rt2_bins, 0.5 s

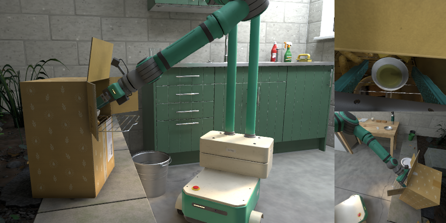R 664 -269 741, 33 -78 -53, -92 -39 0, 107. Camera 1302 432 907, -85 -49 -18, -50 87 -1

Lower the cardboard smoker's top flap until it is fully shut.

0 116 159 142 128 128 128 42
